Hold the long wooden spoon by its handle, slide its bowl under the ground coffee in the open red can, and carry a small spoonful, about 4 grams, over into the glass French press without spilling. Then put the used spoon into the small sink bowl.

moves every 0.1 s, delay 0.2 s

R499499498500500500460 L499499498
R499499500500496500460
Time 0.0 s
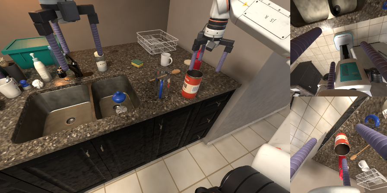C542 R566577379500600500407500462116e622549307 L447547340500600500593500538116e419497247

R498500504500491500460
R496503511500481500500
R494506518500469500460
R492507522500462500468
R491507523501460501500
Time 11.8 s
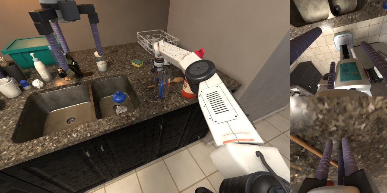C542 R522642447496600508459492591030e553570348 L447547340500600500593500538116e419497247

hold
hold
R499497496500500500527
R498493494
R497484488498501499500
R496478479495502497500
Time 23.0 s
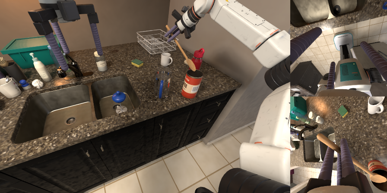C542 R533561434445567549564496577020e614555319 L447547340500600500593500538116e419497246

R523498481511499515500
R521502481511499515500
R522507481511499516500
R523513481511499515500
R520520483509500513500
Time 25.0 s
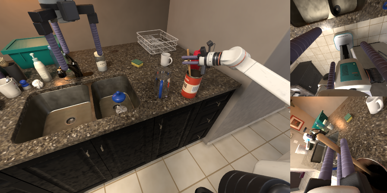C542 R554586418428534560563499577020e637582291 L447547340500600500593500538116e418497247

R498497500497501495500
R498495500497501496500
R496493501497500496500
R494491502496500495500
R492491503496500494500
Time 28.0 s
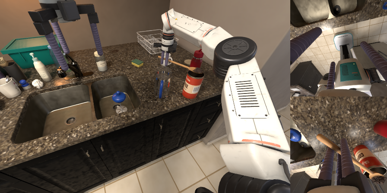C542 R532604435502600504561496579020e566548341 L447547340500600500593500538116e419497246

R500499498
hold
hold
hold
R499498497
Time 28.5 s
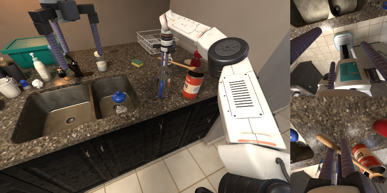C542 R532605435504600502561496579020e564549341 L447547340500600500593500538116e419497246

R499498496
hold
hold
hold
R499499499501500500500
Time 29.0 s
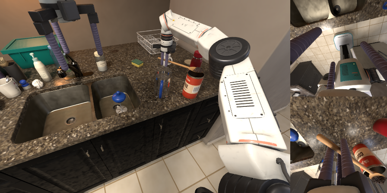C542 R532604435503600502561496579020e565549341 L447547340500600500593500538116e419497246

R499498501503500499500
R499497503505500498500
R499497505508500497500
R501498506510500495500
R502497505511500493500
R502497504511501493500
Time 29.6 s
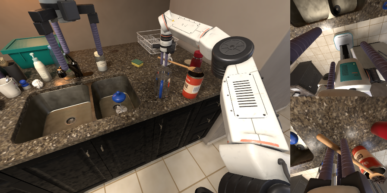C542 R532604438507599512560486578020e569547340 L447547340500600500593500538116e419497246

R502497503511501493500
R502498502508500495500
R501498501505500497500
R500498499502500498500
hold
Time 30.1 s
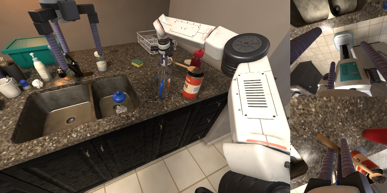C542 R533604441518594529558466574020e574545338 L447547340500600500593500538116e419497246

hold
hold
hold
hold
hold
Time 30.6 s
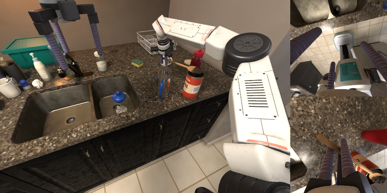C542 R533604441519593530558465573020e574544338 L447547340500600500593500538116e419497246

hold
R500498499502500498500
R501498500504500497500
R502497500506500496500
R502497501507501494500
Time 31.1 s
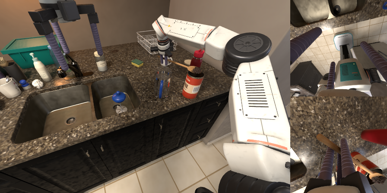C542 R533604441521593532557462573020e574544338 L447547340500600500593500538116e419497246

R502497501506501495500
R500497500504500496500
R500498499502500498500
R500499498501500499500
hold
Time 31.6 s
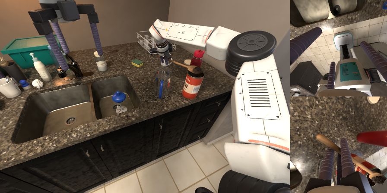C542 R534603442528587540554451568020e575543337 L447547340500600500593500538116e419497246

hold
hold
hold
R499498499
R499498499
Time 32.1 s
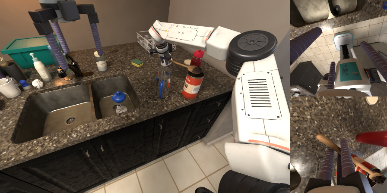C542 R534603442528587541554450568020e576543337 L447547340500600500593500538116e419497246

hold
hold
R500497499503500498500
R501495500506500497500
R501494501507500496500
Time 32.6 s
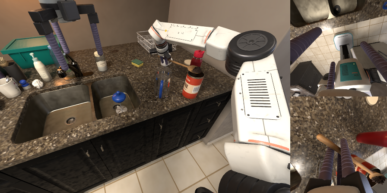C542 R534603442529586541554450567020e576542337 L447547340500600500593500538116e419497246

R501494501507501496500
hold
R499498498501500499500
hold
hold
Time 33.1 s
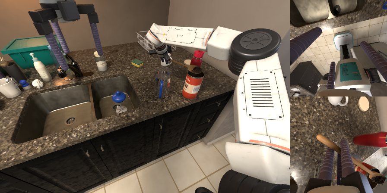C542 R535601443533580550552440561020e577541336 L447547340500600500593500538116e419497246

R500496499502500499500
R501495500504500498500
R501495500505500497500
R500495499505500497500
R500496499503500498500
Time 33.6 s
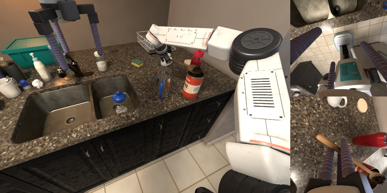C542 R535601444535577553550437559020e577541335 L447547340500600500593500538116e419497246

hold
hold
hold
hold
R499498498
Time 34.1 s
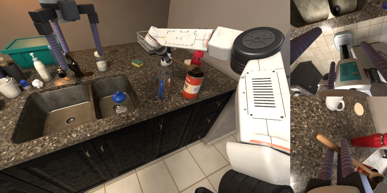C542 R535600444537575556549434557020e577540335 L447547340500600500593500538116e419497246

hold
hold
hold
hold
hold
